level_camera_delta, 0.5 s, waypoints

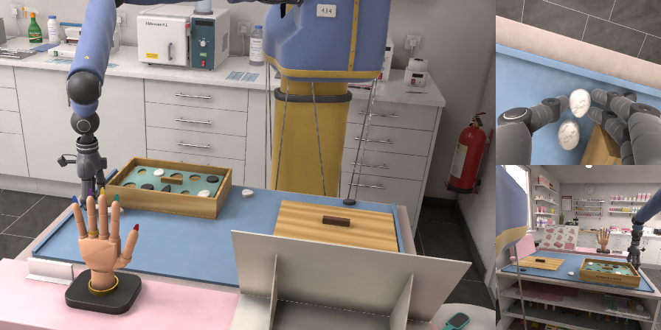R -426 756 1322, 0 100 0, -4 0 100, 31, tips 0 -25 177, 15 30 178, -15 25 178. Base. Camera 1629, 2 42 91, 100 -5 0

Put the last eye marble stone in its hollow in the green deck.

R500501499499499500497t500499500i500492500m500501500 B500500500
